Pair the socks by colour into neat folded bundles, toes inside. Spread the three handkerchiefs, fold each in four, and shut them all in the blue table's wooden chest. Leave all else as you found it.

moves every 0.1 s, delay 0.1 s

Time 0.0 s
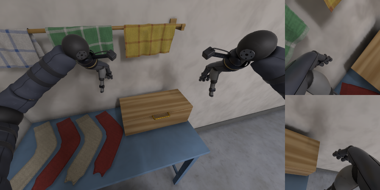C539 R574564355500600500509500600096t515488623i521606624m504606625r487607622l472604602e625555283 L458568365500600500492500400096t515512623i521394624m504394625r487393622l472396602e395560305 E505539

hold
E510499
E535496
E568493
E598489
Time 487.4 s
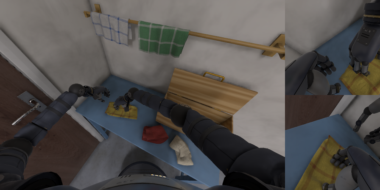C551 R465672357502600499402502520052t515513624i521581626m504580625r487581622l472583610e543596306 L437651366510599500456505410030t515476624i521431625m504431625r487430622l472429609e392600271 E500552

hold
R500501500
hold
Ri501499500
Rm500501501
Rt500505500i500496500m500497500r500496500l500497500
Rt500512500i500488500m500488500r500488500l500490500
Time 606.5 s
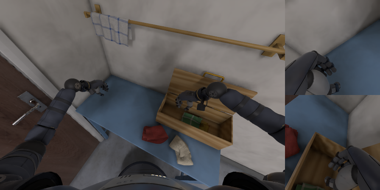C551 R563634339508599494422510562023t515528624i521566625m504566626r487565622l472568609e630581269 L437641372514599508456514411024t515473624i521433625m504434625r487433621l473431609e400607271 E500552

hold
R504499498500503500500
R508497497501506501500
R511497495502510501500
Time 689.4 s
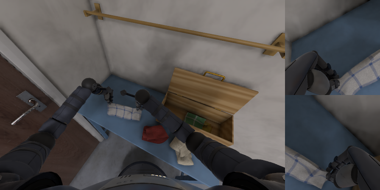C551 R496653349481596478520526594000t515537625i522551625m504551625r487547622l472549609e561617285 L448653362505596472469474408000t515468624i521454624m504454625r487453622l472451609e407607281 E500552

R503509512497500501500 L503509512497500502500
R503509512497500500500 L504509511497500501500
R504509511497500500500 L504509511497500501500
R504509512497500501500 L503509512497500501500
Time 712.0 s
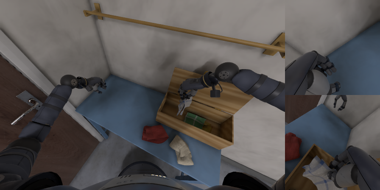C551 R564615340507600497411508545000t514543623i520555626m504553625r487548622l472550610e635560272 L434636374514599508455514412024t515473624i521434625m504434626r487434622l472431609e396604273 E500552

R529511487499500498500
R529514487499500498500
R528517488498500498500
R525519489498500498500
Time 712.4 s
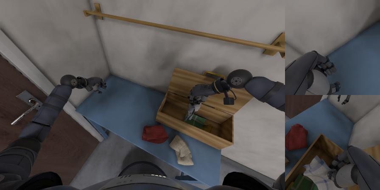C551 R577620334510599495411511545000t514543623i520555626m504553625r487548622l472550610e639558263 L434636374514599508455514412024t515473624i521434625m504434626r487434622l472431609e396604273 E500552

R519522491499500498500
R513524493499500498500
R508522496499500498500
R504517499
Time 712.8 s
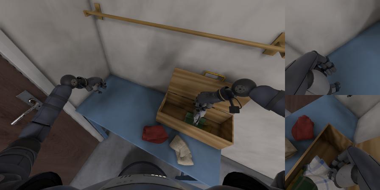C551 R585630331513599493412515545000t514543623i520555626m504553625r487548622l472550610e639559260 L434636374514599508455514412024t515473624i521434625m504434626r487434622l472431609e396604273 E500552

R501510499500500499500
hold
hold
hold
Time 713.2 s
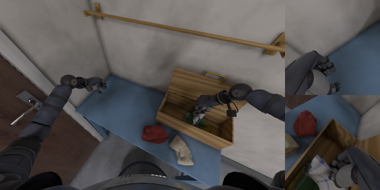C551 R585634330514599493412516545000t514543623i520555626m504553625r487548622l472550610e639559260 L434636374514599508455514412024t515473624i521434625m504434626r487434622l472431609e396604273 E500552

hold
hold
R499503501
R498507502
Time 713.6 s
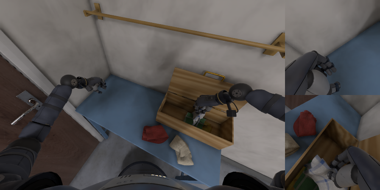C551 R585634331514599493412516545000t514543623i520555626m504553625r487548622l472550610e639559261 L434636374514599508455514412024t515473624i521434625m504434626r487434622l472431609e396604273 E500552

R497511504499500499500
R496513505499500498500
R494513505499500498500
R493512504499500498500
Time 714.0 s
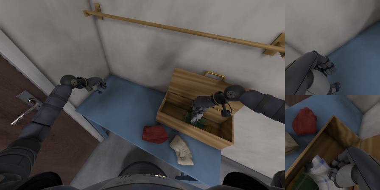C551 R583640332516598492412518544000t514543622i520555626m504553625r487548622l472550610e638563265 L434636374514599508455514412024t515473624i521434625m504434626r487434622l472431609e396604273 E500552

R492512504499500498500
R492512504500500498500
R491512504500500498500e495505511
R491511505499500498500
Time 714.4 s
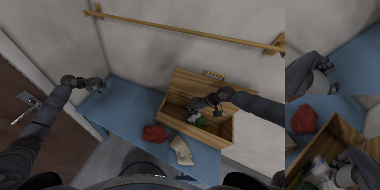C551 R580645334519598491413521544000t514543622i520555626m504553625r487548622l472550610e635566269 L434636374514599508455514412024t515473624i521434625m504434626r487434622l472431609e396604273 E500552

R491510505499500498500
R490511504499500498500
R490511505498500497500
R490511505498500497500
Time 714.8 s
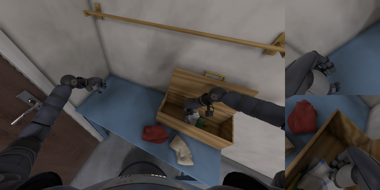C551 R576650336523597488414526544000t514543622i520555626m504553625r487548622l472550610e632570275 L434636374514599509455514412024t515473624i521434625m504434626r487434622l472431609e396604273 E500552

R490510505499500497500
R489510505499500497500
R490510506499500497500
R490510505499500497500
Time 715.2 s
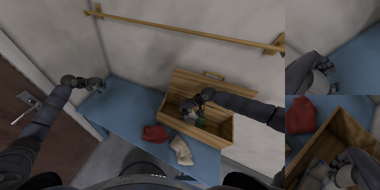C551 R571655339527595486415531543000t514543622i520555626m504553625r487548622l472550610e628574281 L434636374514599508455514412024t515473624i521434625m504434626r487434622l472431609e396604273 E500552

R490510505499500497500
R489510505499500498500
R490510505499500498500
R490510505499500497500
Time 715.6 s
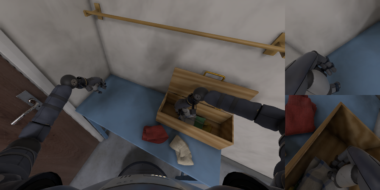C551 R567659341531594484416535543000t514543622i520555626m504553625r487548622l472550610e623577285 L434636374514599508455514412024t515473624i521434625m504434626r487434622l472431609e396604273 E500552

R490510505499500497500
R490510505499499498500
R490511505499500498500
R490510505499500498500
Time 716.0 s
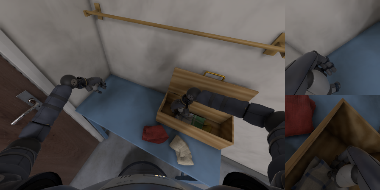C551 R563664343535592483418539542000t514543622i520555626m504553625r487548622l472550610e617581290 L434636374514599508455514412024t515473624i521434625m504434626r487434622l472431609e396604273 E500552

R491508504
R494505503500500499500
R497503501
hold
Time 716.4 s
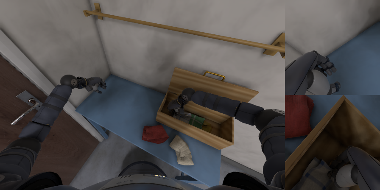C551 R560667344536592482418540541000t514543622i520555626m504553625r487548622l472550610e614583292 L434636374514599508455514412024t515473624i521434625m504434626r487434622l472431609e396604273 E500552

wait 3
Rt503515494i500487495m501496498r500501500l500501500
R500500500499500499500t502503498i500496497m500502499r500508501l499505500
Rt501490501i500506499m500509500r500512500l498514500
R499499501500500500500t500485502i499510499m500511500r500516501l499516500
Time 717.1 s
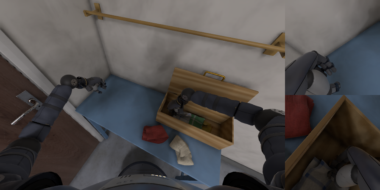C551 R560667344537591481419541541000t515543622i521556626m504555625r487553622l472553610e614583293 L434636374514599508455514412024t515473624i521434625m504434626r487434622l472431609e396604273 E500552

R498499501501500501500t500484502i500511500r500510499l501509500
R497499501501500502500t500492501i500506500r500506500l501506500
R497500502502500504500i500501500l501503500
R497500503503500506500r500501500
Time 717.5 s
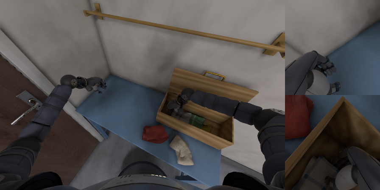C551 R559667345535592483418539541023t515528624i521566625m504565625r487565622l472567610e614583292 L434636374514599508455514412024t515473624i521434625m504434626r487434622l472431609e396604273 E500552

R496500504503500507500t500501500
R495501504504500508500
R495500504505500509500
R496499504505500509500
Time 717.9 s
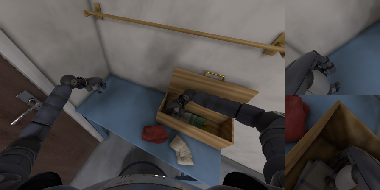C551 R556667347524596488414527543022t515528624i521565625m504565625r487566622l472568610e616584289 L434636374514599508455514412024t515473624i521434625m504434626r487434622l472431609e396604273 E500552

R496497503504500508500
R496495502503500507500
R497492501503500506500e506495496
R499489500502500504500
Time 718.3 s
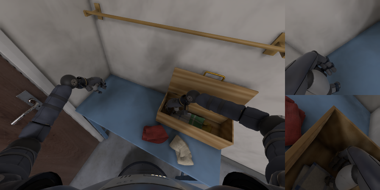C551 R554666348512599493411514544022t515528624i521565625m504565625r487566622l472568610e618584287 L434636374514599508455514412024t515473624i521434625m504434626r487434622l472431609e396603273 E500552

R500486500501500503500
R500484499501501502500
R500479498501503501500
R499474497501504502500
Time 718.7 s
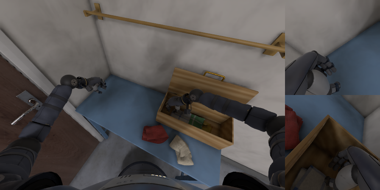C551 R554659348508600496412509546022t515528624i521565625m504565625r487566622l472568610e621581285 L434636374514599508455514412024t515473624i521434625m504434626r487434622l472431609e396604273 E500552

R500471497501505502500
R500471496501506502500
R500471495501508503500
R500471494502509503500
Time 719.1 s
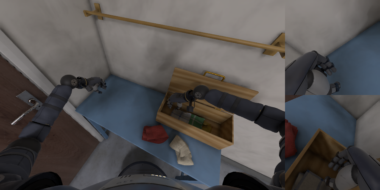C551 R554646347505600497416506553022t515528624i521565625m504565625r487566622l472568610e626576281 L434636374514599508455514412024t515473624i521434625m504434626r487434622l472431609e396604273 E500552

R501471494502510502500
R501473494501511502500
R500478495501510502500
R499484496501508501500
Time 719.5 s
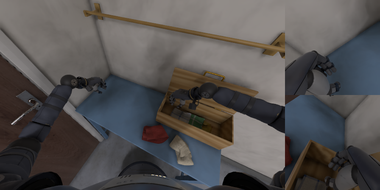C551 R554634344501600499425501566022t515528624i521565625m504565625r487566622l472568610e631571277 L434636374514599508455514412024t515473624i521434625m504434626r487434622l472431609e396604273 E500552

R500492498
hold
hold
hold
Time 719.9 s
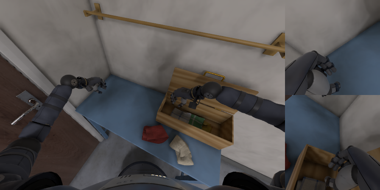C551 R554631344500600500429500570022t515528624i521565625m504565625r487566622l472568610e631571276 L434636374514599508455514412024t515473624i521434625m504434626r487434622l472431609e396604273 E500552

hold
hold
Re500496501 L500497500
Re500494501 L500494500e500494500
Re499493500 L500490500e500490500
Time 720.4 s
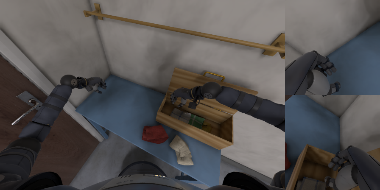C551 R554632344500600500429500570022t515528624i521565625m504565625r487566622l472568610e631571276 L434636374514599508455514412024t515473624i521434625m504434626r487434622l472431609e396604273 E500552

R500501499e498493500 L500488499e500488500
Re498491500 L500486499e500486500
R500501500e497490501 L500484500e500484500
Re497489501 L500482500e500481500
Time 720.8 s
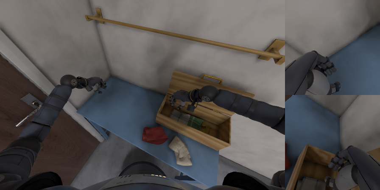C551 R554638344500600500429500570022t515528624i521565625m504565625r487566622l472568610e630573276 L434635374514599509455514412024t515473624i521434625m504434626r487434622l472431609e396603273 E500552

Re497488500 L500481500e500480500
Re496488500 L500480500e500480500
Re496489501 L500480500e500480500
Re496489501 L500480500e500480500
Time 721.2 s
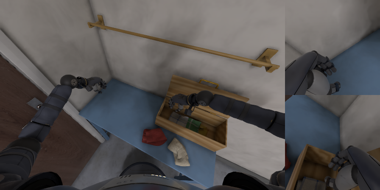C551 R554647344500600500429500570022t515528624i521565625m504565625r487566622l472568610e629577277 L434636374514599509455514412024t515473624i521434625m504434626r487434622l472431609e396603273 E500552

Re496489501 L500480500e500480500
Re496488501 L500481500e501481500
Re496489501 L500483500e501482500
Re496491500 L500485499e500485500
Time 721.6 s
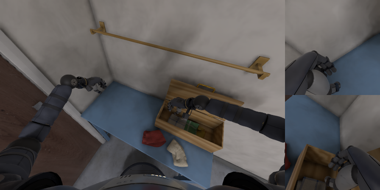C551 R554656344500600500429500570022t515528624i521565625m504565625r487566622l472568610e627580277 L434636374514599509455514412024t515473624i521434625m504434626r487434622l472431609e396604273 E500552

R500499500e497493500 L500488499e500488500
Re498494500 L500490500e500490500
R500499500 L500493500e500493501
L500496500e500496500
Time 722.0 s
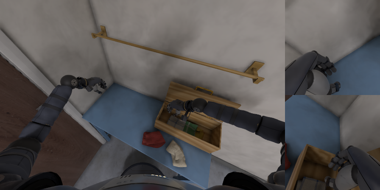C551 R554661344500600500429500570022t515528624i521565625m504565625r487566622l472568610e626582277 L434636373514599508455514412024t515473624i521434625m504434626r487434622l472431609e396604273 E500552

L500498500
hold
hold
R496499496499503500500t500491500i500508500m500508500r500509500l500508500
R492499493498506499500t500483500i500517500m500515500r500515500l500515500
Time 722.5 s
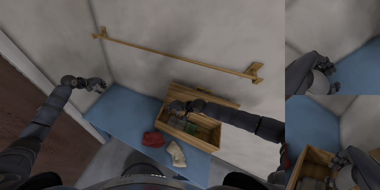C551 R554661343500600500429501570022t515528624i521566625m504566625r487566622l472568610e625583277 L434636373514599508455514412024t515473624i521434625m504434626r487434622l472431609e396604273 E500552

R488500488497509498500t500477500i500523500m500518500r500521500l500519499
R485499485496512497500m500518500r500517500l501514499
R484499484496513497500t500490500i500509500l501507499
R484498484497513498500m500506500
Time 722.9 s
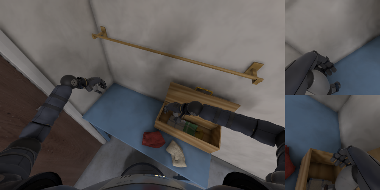C551 R548661338503600494441506580067t515506624i521589625m504587625r487589622l473590609e623588276 L434636373514599508455514412024t515473624i521434625m504434626r487434622l472431609e396604273 E500552

R483499483498513499500l500502499
R483500482499513499500l499503499
R483500481499513499500l499502500
R482500481499513499500
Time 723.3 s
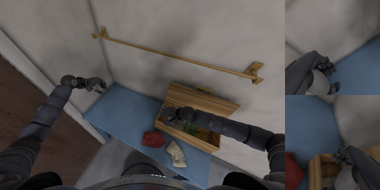C551 R541661330503600491458510590072t515503624i521590625m504590625r487591622l473592608e619596274 L434636373514599508455514412024t515473624i521434625m504434626r487434622l472431609e396604273 E500552

R480504480500514499500
R479508478501515499500
R479513477501515500500e479525492
R479516477501514500500e478524491
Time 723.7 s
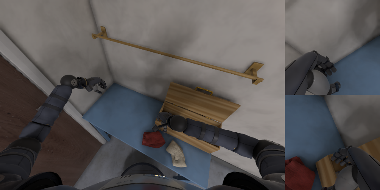C551 R532663320502600491480510597072t515503624i521590625m504590625r487591622l473590609e610606271 L434636373514599508455514412024t515473624i521434625m504434626r487434622l472431609e397604273 E500552

R482518481502512500500l500502499
R487520486502510501500
R491523490502507501500
R494525493503505500500
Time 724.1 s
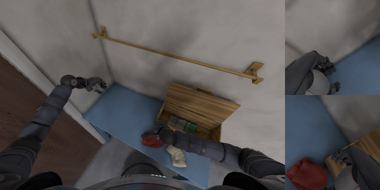C551 R525671313499600493497507600072t515503624i521590625m504590625r487591622l473589609e602614265 L434636374514599508455514412024t515473624i521434625m504434626r487434622l472431609e397604273 E500552

R496528496503504500500
R497530497503503500500e489508493
R497527497503502500500e491506495
R499520499503501500500
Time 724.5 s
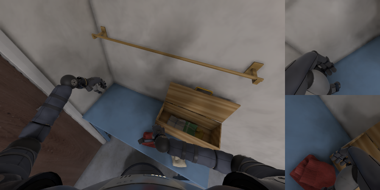C551 R523684311499600498503502600072t515503624i521590625m504590625r487591622l473589609e597618261 L434636374514599509455514412024t515473624i521434625m504434626r487434622l472431609e396604273 E500552

R500510500
hold
hold
R500502500t500503500i500497500m500498500r500498500l499501500
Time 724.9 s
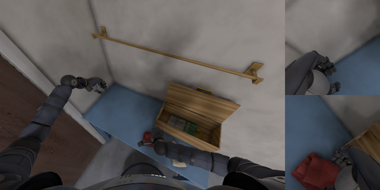C551 R523688311499600500503500600072t515503624i521590625m504590625r487591622l473589609e597619261 L434636373514599508455514412024t515473624i521434625m504434626r487434622l472431609e396604273 E500552

R500504501500500499500t500505500m500499500
R499506502t500502500i500498500m500498500
R499508503
R500510503
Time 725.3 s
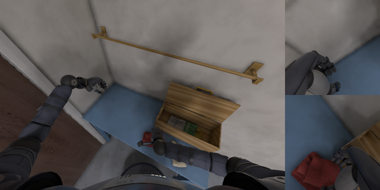C551 R522691312500600500503500600067t515506624i521588625m504589625r487589622l472590609e595620261 L434636373514599508455514412024t515473624i521434625m504434626r487434622l472431609e397604273 E500552

R500509502
R500509500501499500500
R500510500
R500510500500500500500
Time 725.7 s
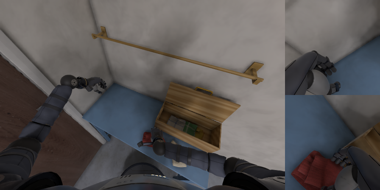C551 R522695312500600500502500600067t515506624i521588625m504588625r487589622l472590609e594620260 L434636373514599508455514412024t515473624i521434625m504434626r487434622l472431609e397604273 E500552

R500509500
R500507500
R500505500
hold
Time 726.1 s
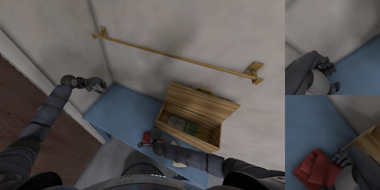C551 R522699312500600500503500600067t515506624i521588625m504588625r487589622l472590609e592621260 L434636373514599508455514412024t515473624i521434625m504434626r487434622l472431609e397604273 E500552

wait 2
R500501500
R500502500
hold
R500501499
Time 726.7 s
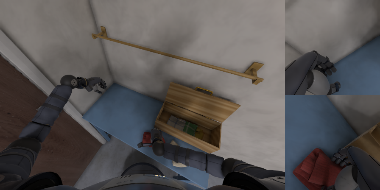C551 R522699312500600500503500600067t515506624i521588625m504588625r487589622l472590609e592621260 L434636373514599508455514412024t515473624i521434625m504434626r487434622l472431609e397604273 E500552

hold
R500501500
R501502500
hold
R500501500
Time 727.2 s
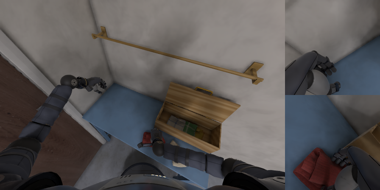C551 R522700312500600500503500600067t515506624i521588625m504588625r487589622l472590609e592621260 L434636373514599508455514412024t515473624i521434625m504434626r487434622l472431609e397604273 E500552

R500501500
R500501500
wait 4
R500501500m500499500
R500502500i500500501
hold
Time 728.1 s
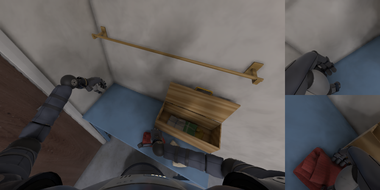C551 R522700312500600501503499600067t515506624i521588625m504587625r487589622l472590609e592621260 L434636374514599508455514412024t515473624i521434625m504434626r487434622l472431609e397604273 E500552

hold
Rm500500501
R500502499
hold
Ri500500499
Rm501501500
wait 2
Rt500504500i500495500m500496500r500496500l500497500
R500502500t500512500i500487500m500488500r500488500l500489500
